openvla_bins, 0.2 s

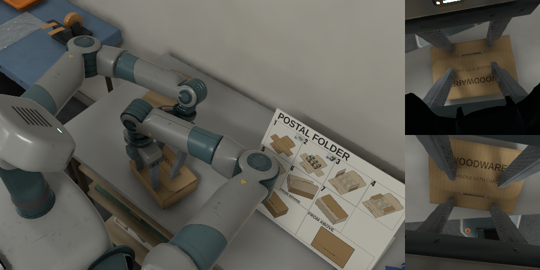R -164 123 1368, 1 66 75, 61 59 -53, 80. L -113 90 1388, -32 79 52, -60 -59 53, 80. Base. Camera 1167, -1 -66 -75

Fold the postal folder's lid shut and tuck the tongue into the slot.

128 127 127 127 127 128 167 135 115 120 131 130 126 176 128 128 128
